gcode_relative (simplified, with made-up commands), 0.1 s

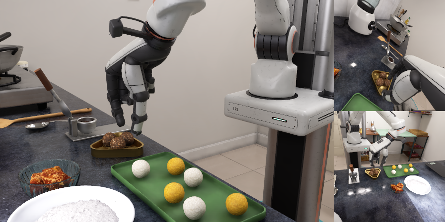R 694 32 75, 1 0 -100, -10 -100 0, 23, tips 21 36 177, 21 98 178, 9 62 100, -14 56 92, -31 56 83. Camera 1132 618 309, -66 -70 -28, -73 69 0

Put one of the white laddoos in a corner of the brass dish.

G91 G1 X12.1 Y23.3 Z0.2 A0.0 B0.0 C2.4 S23.2
M100 (ring) 0.0 0.5 0.9
